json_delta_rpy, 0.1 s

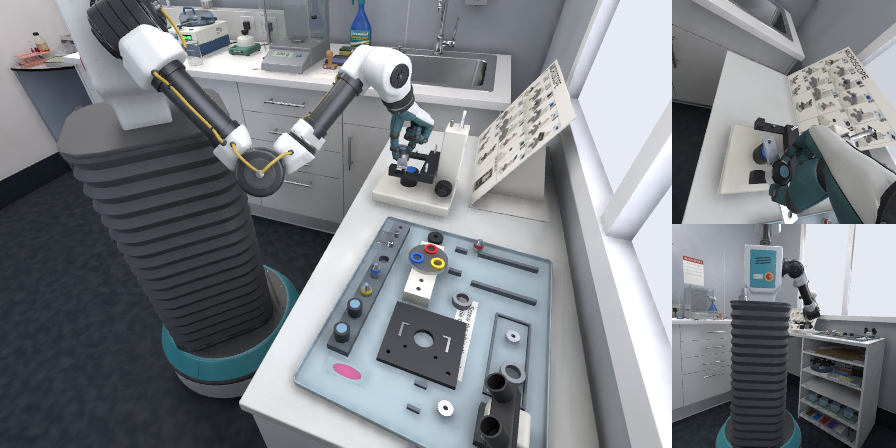R 512 -342 973, -9 -3 -100, 97 23 -9, 18, tips 15 22 124, 15 67 125, 7 45 62, -10 43 56, -22 41 51. Base. Camera 66 -963 1382, 30 70 -65, 91 -41 -3

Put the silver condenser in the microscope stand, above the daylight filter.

{"arm": {"position": {"x": 11.4, "y": 5.5, "z": -2.8}, "rotation": {"roll": 0.3, "pitch": -1.3, "yaw": -3.2}, "grip": 0.03}}
